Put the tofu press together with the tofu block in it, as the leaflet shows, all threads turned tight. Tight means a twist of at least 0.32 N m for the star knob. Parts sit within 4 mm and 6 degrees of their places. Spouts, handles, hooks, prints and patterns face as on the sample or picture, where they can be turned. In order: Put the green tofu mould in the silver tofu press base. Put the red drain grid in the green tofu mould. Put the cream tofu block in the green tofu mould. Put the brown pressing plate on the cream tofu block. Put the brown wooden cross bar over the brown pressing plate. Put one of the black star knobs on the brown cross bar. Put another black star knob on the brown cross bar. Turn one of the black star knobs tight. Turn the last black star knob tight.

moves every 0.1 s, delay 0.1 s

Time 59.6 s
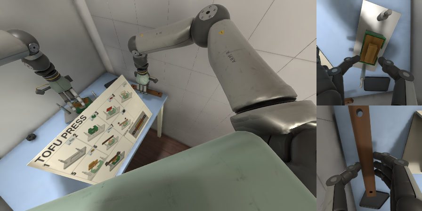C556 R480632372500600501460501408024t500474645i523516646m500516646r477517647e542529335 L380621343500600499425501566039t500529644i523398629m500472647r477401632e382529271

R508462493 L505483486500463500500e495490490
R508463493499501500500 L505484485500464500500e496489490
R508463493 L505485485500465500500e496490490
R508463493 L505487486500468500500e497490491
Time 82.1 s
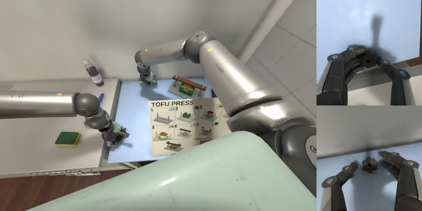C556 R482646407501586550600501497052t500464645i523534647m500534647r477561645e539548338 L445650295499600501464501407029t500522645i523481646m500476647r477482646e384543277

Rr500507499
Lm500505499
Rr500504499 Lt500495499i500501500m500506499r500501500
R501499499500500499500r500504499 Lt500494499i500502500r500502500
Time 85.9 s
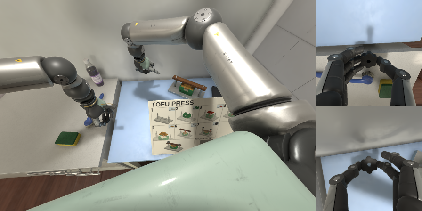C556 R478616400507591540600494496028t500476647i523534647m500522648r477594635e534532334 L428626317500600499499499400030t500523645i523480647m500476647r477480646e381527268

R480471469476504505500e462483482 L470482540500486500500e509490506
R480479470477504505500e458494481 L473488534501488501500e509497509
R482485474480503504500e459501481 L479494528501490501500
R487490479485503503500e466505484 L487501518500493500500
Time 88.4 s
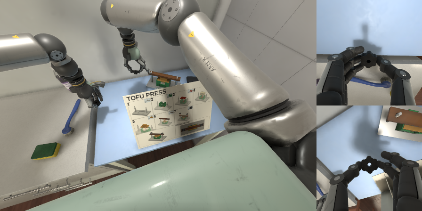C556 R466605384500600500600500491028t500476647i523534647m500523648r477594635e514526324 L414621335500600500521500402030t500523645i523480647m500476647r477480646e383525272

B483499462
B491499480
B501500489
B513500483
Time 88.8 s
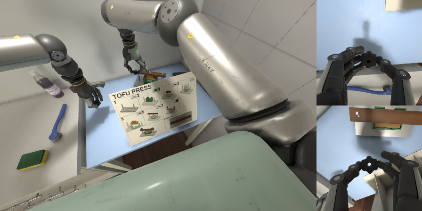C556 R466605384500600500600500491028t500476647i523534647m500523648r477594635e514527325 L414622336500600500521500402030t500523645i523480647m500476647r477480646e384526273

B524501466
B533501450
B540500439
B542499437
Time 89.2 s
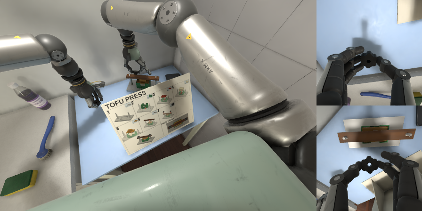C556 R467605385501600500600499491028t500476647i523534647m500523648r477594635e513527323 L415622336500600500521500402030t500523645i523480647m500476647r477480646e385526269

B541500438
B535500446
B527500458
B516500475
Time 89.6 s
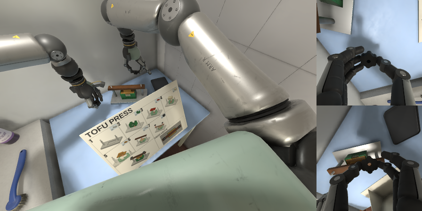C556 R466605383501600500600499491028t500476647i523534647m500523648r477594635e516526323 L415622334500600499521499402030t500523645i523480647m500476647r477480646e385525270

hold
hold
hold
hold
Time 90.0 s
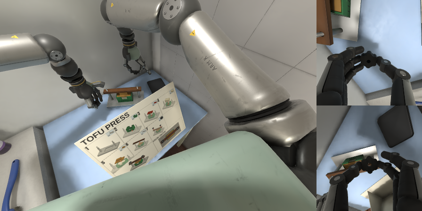C556 R466604384501600500600499491028t500476647i523534647m500523648r477594635e516525325 L414621334500600500521500402030t500523645i523480647m500476647r477480646e384525272

hold
hold
hold
hold
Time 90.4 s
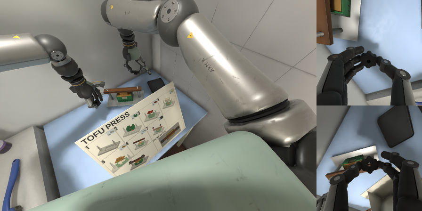C556 R466605384501600500600499491028t500476647i523534647m500523648r477594635e515526324 L414622335500600499521499402030t500523645i523480647m500476647r477480646e385525271

hold
hold
R504501493503495501500 L503495507500497500500
R505503487507488502500e540481512 L505492517500494500500
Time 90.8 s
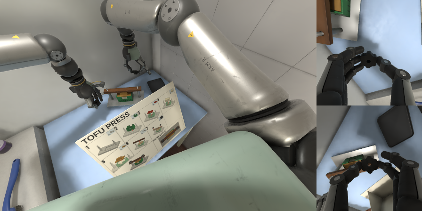C556 R467605383501600502600500494028t500476647i523534647m500523648r477594635e519525326 L415621336500600500523500403030t500523645i523480647m500476647r477480646e386525273

R506502482511482504500e552479514 L509487525500491501500
R506502477514478504500 L511484529500489501500
R506503474517475504500 L510483534500488501500
R505506471519473502500 L509484536500487501500
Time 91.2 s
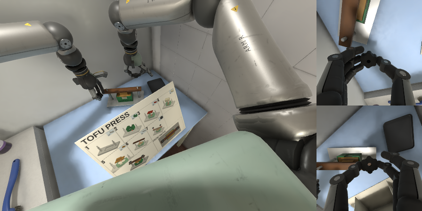C556 R468607375492597521597502525028t500476647i523534647m500523648r477594635e540516330 L417615349500600499538500407030t500523645i523480647m500476647r477480646e395524281

R503508473518475501500 L509488533500488501500
R503510478516478499500 L507493527500490501500
R503510486512484499500 L504499518501493501500
R501509492509489499500 L503503510501495500500
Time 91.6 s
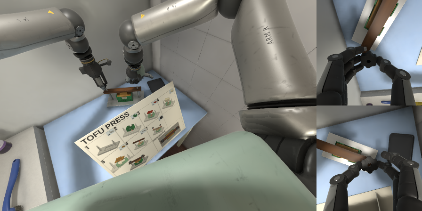C556 R469611366482590539584493554028t500476647i523534647m500523648r477594635e548513330 L420612361498600499551500414030t500523645i523480647m500476647r477480646e408526290

R500505496505494499500 L501504503
hold
hold
R501499499
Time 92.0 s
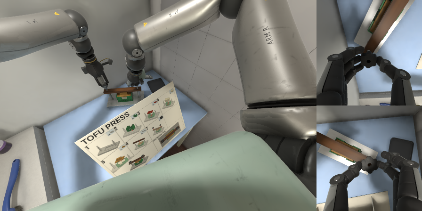C556 R469613366481589542581489558028t500476647i523534647m500523648r477594635e549513330 L421613362499600499553500415030t500523645i523480647m500476647r477480646e409527291

hold
hold
R500499500
L500498497
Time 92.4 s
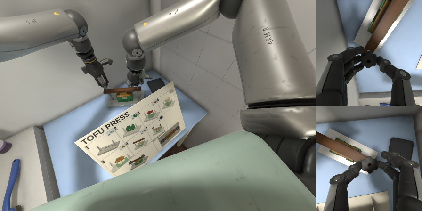C556 R469613366481589542581490558028t500476647i523534647m500523648r477594635e549513330 L421613362499600499553500415030t500523645i523480647m500476647r477480646e409527291

R500499500
hold
hold
R501503499499500501500 L500503499
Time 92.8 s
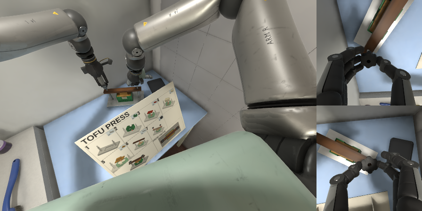C556 R469613366481589542581490558028t500476647i523534647m500523648r477594635e549513330 L421613362499600499553500415030t500523645i523480647m500476647r477480646e409527290

R501506500497500502500 L500506498
R501509500497500502500 L500509498
R501510499 L500510499
R501509499500500501500 L500510498
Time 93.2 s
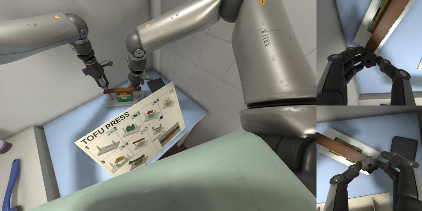C556 R469616366479590539581493558028t500476647i523534647m500523648r477594635e550516331 L420617362499600499553500415030t500523645i523480647m500476647r477480646e408529291

R500508499 L500508498
R501509499 L500507498
R501508499 L501507498
L501504498
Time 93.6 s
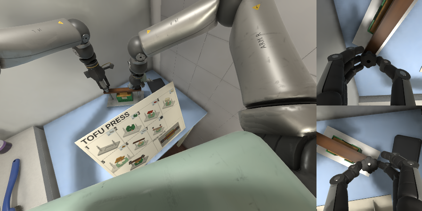C556 R469620367478589539581494559028t500476647i523534647m500523648r477594635e550518332 L420620362499600499553500415030t500523645i523480647m500476647r477480646e408531291

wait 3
Rt500503499m500498499
Rt500501500m500500501
R501499499t500499500i500501500m500501500
hold
R501499499500499499500i500499500
R501499499499499499500i500498500r500499501
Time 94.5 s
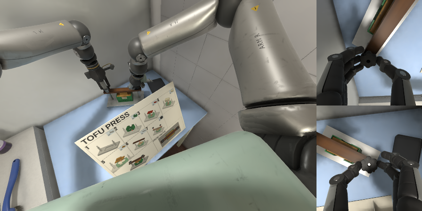C556 R469620367479590539581494559031t500475648i523535647m500524648r477594635e550518332 L420621362499600499553500415030t500523645i523480647m500475647r477480646e408531291

R500499499496500498500i500497500r500498501
R500499500491501496500i500497500r500497501
R499500501486501492500t500502500i500497500r500497501
R499500501482501490500r500497500
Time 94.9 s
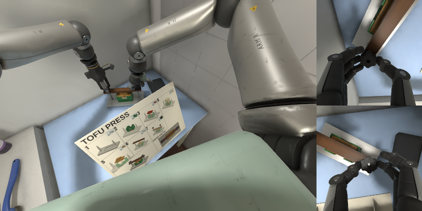C556 R469620367482593533581495559032t500474648i523533647m500524648r477592637e548519332 L420621362499600499553500415030t500523645i523480647m500475647r477480646e407531291

R499500501482501490500t500502499i500498500r500498500
R499500501483501491500t500502499r500498500
R500500501487500493500r500498501
R500500500491500495500t500503499r500498501
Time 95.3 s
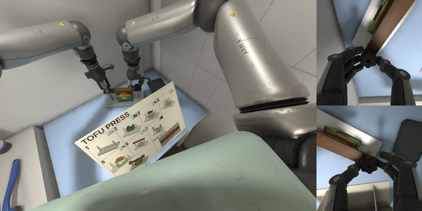C556 R469621367497600505581499559031t500475647i523530647m500524648r477588637e534522331 L421621362499600499553500415030t500523645i523480647m500475647r477480646e408531291

Rr500497501
R501499498r500497501
R502498498500500500500t500502500m500499500r500497501
Rr500497501
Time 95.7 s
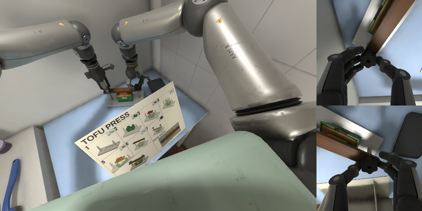C556 R469621367500600500581500559031t500475647i523530647m500524648r477585639e531523330 L420621362499600499553500415030t500523645i523480647m500475647r477480646e408531291

R501499499r500497501
Rr500497501
Rt500507498i500498500m500496499r500483508 L501499498500502500500e505499502
Ri500495500r500480508 L501499498500512500500e506496502
R501499498501499500500t500506498i500495500r500479506 L501499498500525500500
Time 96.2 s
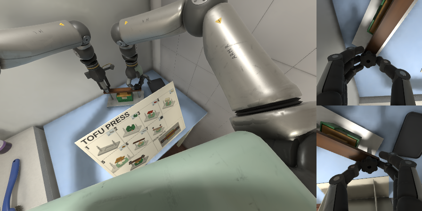C556 R469621367500600500581500559030t500476647i523529647m500524648r477572644e531523330 L421621362499600499547500412030t500523645i523480647m500475647r477480646e408530291

Ri500495500r500484502 L501499498500540500500
R501498499i500495500r500487500 L501499498500550500500
R502498499500501500500i500496500r500488500 L501499498500555500500
R502498499500503500500r500489500 L501499498500556500500m500504500
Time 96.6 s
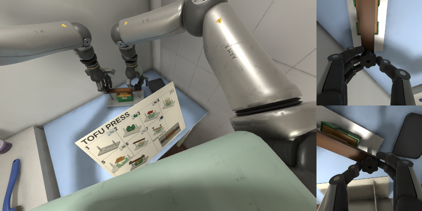C556 R469621367501600500581499559029t500477646i523523647m500524648r477554646e531523330 L420621362499600500481499402030t500523645i523480647m500475647r477480646e410527290

R502498499500513500500r500488501 L502499498500556500500e505500502
R501498499500525500500r500488500 L502499498500555500500
R501499499500540500500r500488500 L501500498500555500500e503504503
R502499499501550500500r500489500 L502499498500555500500e503505503
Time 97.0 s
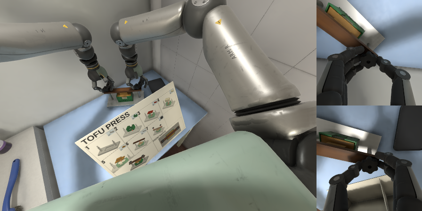C556 R469621367501600500593499536029t500477646i523522647m500524648r477542647e531524330 L420621362498600500421499439030t500523645i523480647m500475648r477480646e410525290

R502499499501554500500r500489500 L502499497499555500500e503505503
R502499498500554500500r500488500e499506502 L501499498499555500500e504504502
R502499498500555500500r500488500e497500499 L501500498500555500500e504503503
R502499498501555500500t500508497i500498499m500495498r500500499e497502499 L501499498500555500500e504502503
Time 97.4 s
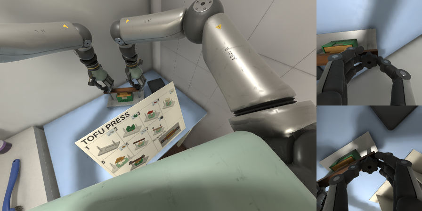C556 R468621367500600500586500448029t500476646i523522647m500524648r477527647e532528332 L420621362498600500404498527031t500524646i523480647m500475648r477480646e410525290

R502499498501555500500t500515495i500494498m500492497r500500499e497502500 L501499498500555499500e504504503
R502499498500555500500t500516494m500491497r500501499e497501499 L502500498500555499500e503505503
R502499498500555500500t500512496i500497500m500493498r500501500e497502500 L502499498500555500500e504503503
R502498497500556500500t500509497i500500501m500494498r500502500e497502500 L502499498500556500500e505503504
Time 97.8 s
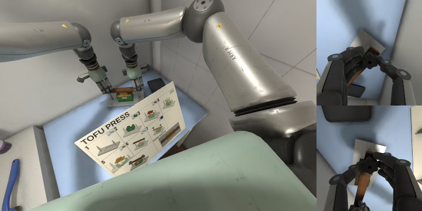C556 R469621368500600501531501405027t500478646i523517645m500523647r477527646e533528332 L420621362499600500445500583031t500525646i523480647m500476648r477480646e410525290

R502498497500555501500t500507498i500502501m500494499e497501499 L503499498500556500500e504504504
R502498497500556501500t500506498i500502500m500495499r500503500e497502499 L503499497500556500500e504504504
R501498496500556500500t500505498i500502500e496502499 L502499497500556500500e504503503
R501499496500556500500t500505499m500495499e495501499 L501499497500556500500e504503503
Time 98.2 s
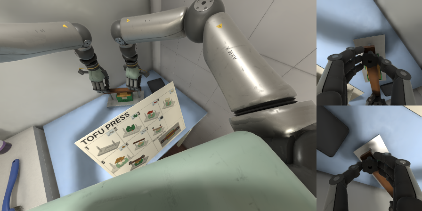C556 R469621368500600501451501413028t500478646i523518646m500524648r477530646e533528332 L420621362499600500523501597030t500525646i523480647m500478647r477480646e410525290

R501499497500555500500e496503499 L501499497500556500500e503503503
R501498497500555500500t500508498m500493498e496503499 L501499497500555500500e503503503
R500499497500555500500t500509497i500499500r500499500e495501499 L501499497500555500500e503505503
R500499497500554500500t500508497e496502499 L501499497499553500500
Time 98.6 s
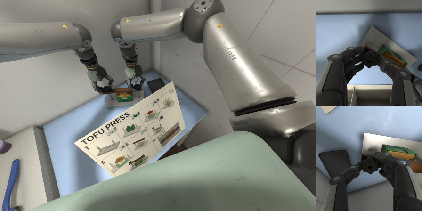C556 R469621367501600500401501486028t500478646i523519646m500524647r477530646e532528332 L420621362498600500592501540030t500525646i523480647m500477647r477480646e410525290

R500498498501555500500t500507498m500494499e496502500 L501500497499545500500e507500502
R500499498501556500500t500506498i500501500r500501500e496501499 L501499497500534500500
R500499498500556500500e497504500 L500499497500519500500
R500498499500554501500t500505498e496502500 L500500498500507500500
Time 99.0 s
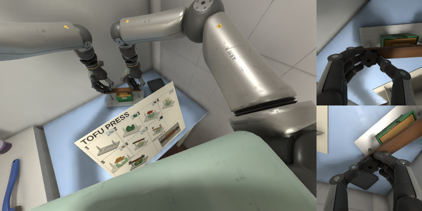C556 R469621367501600501417500555028t500478646i523519646m500525648r477530646e532528332 L421621362498600500600502492031t500525646i523480647m500476648r477480646e411524290

R500499499500544500500m500494498 L500500499
R500499499501534500500t500506498m500493498
R500499499500519500500t500508498i500499500m500492498r500499500
R501499500500506500500t500511497i500497500m500491498r500497500
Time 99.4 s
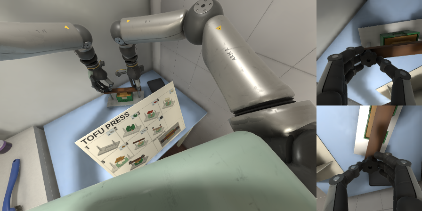C556 R469621367500600500463500593028t500478645i523519646m500524647r477531646e533530333 L421621362498600500599502489031t500525646i523480647m500476648r477480646e411524290

Rt500512496i500497499
hold
Rt500508498m500494499 Lt500498499m500503499
Rt500502499i500501500m500498499r500501500 Lt500499500m500501500
R501499499t500499500i500502501m500500499 L500499498t500501500m500499500
Rt500499500m500501500r500502500 Li500499500r500499500
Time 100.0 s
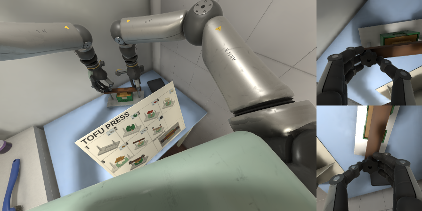C556 R469621367500600500464500593029t500478646i523517645m500525647r477529646e533530333 L420621362498600500599502489032t500526646i523480647m500476648r477480646e411524290

R501499499500499500500t500499500i500503501r500502500 L501499498500499500500t500501500i500498500m500498500r500498500
Rt500499500m500501500r500503500 Lt500501500
R501499499500497500500t500497500i500504500m500503500r500504500 L501499499500498500500t500503500i500496500m500496500r500496500
R501499499500488500500t500491499i500509500m500506499r500507500e495496497 L500499499500488500500t500506500i500492500m500494500r500493500
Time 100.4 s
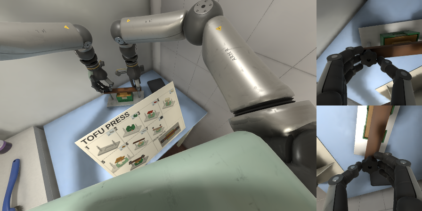C556 R469621367500600500462500592033t500476646i523520646m500526647r477531646e533530333 L421621362498600499600502491036t500527646i523478647m500473648r477478646e411524290

R501499499500476500500t500487499i500512500m500507499r500509500 L501499499500476500500t500508499i500490500m500493499r500490500
R500499498500462500500t500491499m500505499 L501499498500463500500t500506499m500496499
R500500498500452500500t500495500m500502500r500504501 L501499499501452500500t500503499
R501499498500448500500t500499500r500500501e493488494 L500499499501447500500
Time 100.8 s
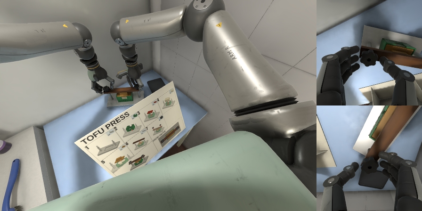C556 R469621367500600500427500568048t500466645i523530646m500532647r477539646e532527332 L421621362499600499595501533048t500533645i523469647m500468647r477470646e410526290

R501499499500447500500t500501500r500498500 L500500498500447500500r500499500
R501499499500446500500t500501500r500497500 L501499499500446500500e503508504
R501499499500446500500r500497500e496498498 L501499499500446501500e505503503
R501499498500446500500r500497500 L501498499500446501500e505502503
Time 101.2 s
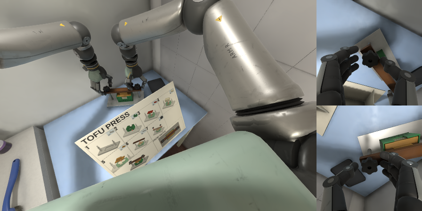C556 R469621367501600501401501486048t500466645i523532646m500532647r477537647e530521329 L421621362499600500534501594048t500534645i523468647m500468647r477469646e408530291

R501500498499446500500r500497500e497503500 L501499498500446500500e504502503
R501499499500447500500r500497500e497503500 L501500498500447500500
R501499499500447500500r500497500e498503500 L500499499500446500500e503504502
R501499499500447500500r500497500e497503500 L500500498500446500500e505499502
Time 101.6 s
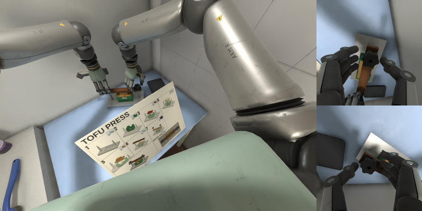C556 R469621367500600501433501426048t500466645i523532646m500532647r477535647e530521329 L421621362499600499465500594048t500534645i523468647m500468647r477469646e408531291

R501499499500446500500e497504501 L501499498500446501500
R501499499500445500500e497503500 L502499498500446500500e504503503
R501500499500447500500e496502499 L501499499500447500500e504500502
R501500499500446500500e497503500 L500499499500446500500e503502502
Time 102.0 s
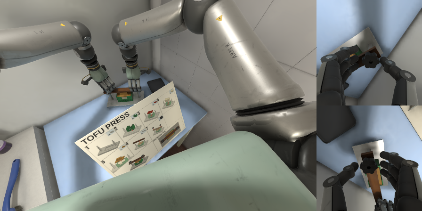C556 R469621367500600501517501401048t500466645i523532646m500532647r477532647e530521329 L421621362499600499405499530048t500534645i523468647m500468647r477469646e408530291

R501499498500447500500e497504500 L500499499501447500500e502503503
R501499498500446500500e497503500 L500499498500446501500e504501502
R501499499500447500500e496502499 L501499498500447500500e504502503
R501499499500447500500e496503500 L501499498500447500500e503503503
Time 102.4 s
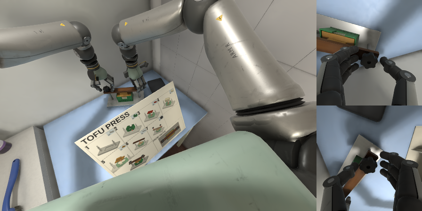C556 R469621367500600500576500435048t500466645i523532646m500532647r477532647e531521329 L421621362498600499407498462048t500534645i523468647m500468647r477469646e408530291

R501499499500446500500e497504500 L501499498500447500500e503503503
R500499499500446500500e497502500 L501499499500446500500e504503502
R501499499500447500500e497502500 L501499499500446500500e504502502
R501499498500447500500e497503500 L501499498500447501500e503502502
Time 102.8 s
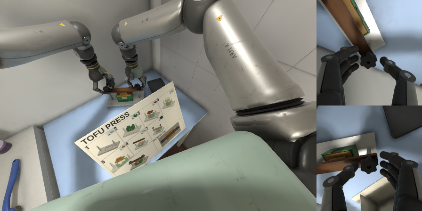C556 R469621367500600501598500519048t500466645i523532646m500532647r477532647e530521329 L421621362499600499472499404048t500534645i523468647m500468647r477469646e408530291

R501499498500447500500e497504500 L501499498500448501500e503504503
R501499499500456500500 L501499498500456500500e503503502
R501499499500468500500e496500499 L500499499501467500500e503500502
R501499499500482500500 L500499499501482500500
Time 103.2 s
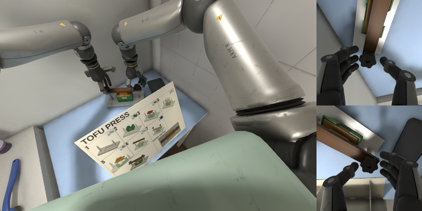C556 R469621367501600501567499574048t500466645i523532646m500532647r477532647e530520329 L421621362499600500535500406048t500534645i523468647m500468647r477469646e408530291

hold
L501500498
R500499499
Rt500502500i500499500m500498500r500498500 L501499499500500500500t500498500i500502500m500502500r500501500
Rt500505500i500495500m500494500r500495500 L500499500500496500500t500495500i500506500m500506500r500505500
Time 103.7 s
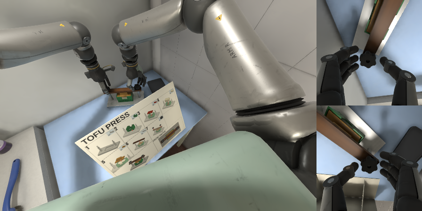C556 R469621367500600501562499578048t500466645i523532646m500532647r477532647e530520329 L421621362499600500540500409048t500534645i523468647m500468647r477469646e407530291

Rt500509500i500492500m500491500r500491500 L500500500500493500500t500491500i500509500m500509500r500508500
Rt500505500i500490500m500495500r500495500 L501500500500492500500t500490500i500506500m500505500r500509500
Rt500505500i500496500m500494500r500495500 L501500500500492500500t500495500i500506500m500505500r500504500
Rt500505500i500496500m500496500r500495500 L500500499500495500500t500495500i500504500m500504500r500504500
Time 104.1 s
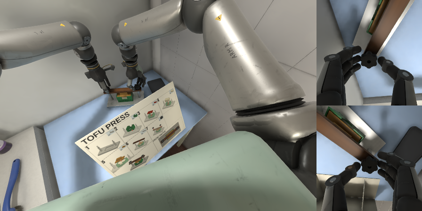C556 R469621367500600501563499578035t500472645i523524646m500525647r477526647e530520329 L421621363499600500549500413034t500526645i523475647m500475647r477476646e408532291

R501499499500502500500t500506498i500499499m500496499r500497499 L500499499500500500500t500495499i500504499m500504499r500502500
R500499499500512500500t500513496i500495499m500493498r500494498 L501499499500512500500t500488496i500506498m500507498r500505499
R500500499500525500500t500516494i500494498m500491497r500493498 L501499499500526500500t500490497i500504498m500505498r500503499
R501499499500538500500t500508497i500498499m500494498r500497499 L501499499500540500500t500490497i500504499m500507498r500504499
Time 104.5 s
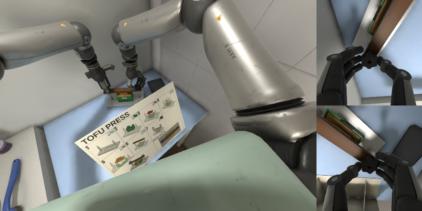C556 R469621367500600501568499573030t500476644i523522646m500524647r477521646e530521329 L421622363499600500545500411030t500524645i523479646m500477647r477479646e408531292

R502499500500547500500t500508498i500498500m500491498r500498500 L501499499500550500500t500489497i500503500e510489501
R502499500500552500500t500508498i500498500m500490498r500499500 L501499499500555500500t500488496m500508498r500503499
R503499499500553500500t500510497m500489497r500498500 L501499499500555500500t500487496i500503499m500509498r500503499e506496501
R502499499500554500500t500512496i500497499r500497499e500510503 L501499500500557500500i500503499m500510498r500503499e504502502
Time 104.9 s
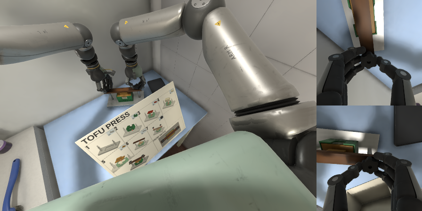C556 R468621368500600500600500507028t500478644i523518645m500524647r477517645e532527332 L421621363499600499469499405028t500522644i523484645m500477646r477483645e411526291

R502499499500553500500t500513496i500497500m500489497e499506501 L501499500500556500500r500502500e503503502
R502499498500553500500t500512496i500498500r500498500e498503500 L502499500500555499500t500490497i500500501m500508498r500500501
R502499498500553500500t500510497i500500501m500491498r500500501e497503500 L502499500500555499500t500493498i500498501m500507499r500498501e504502502
R502499498500552500500t500508498i500502501m500492498r500501501e496502500 L502498499500556500500t500495499i500497501m500506499r500497501e502505502
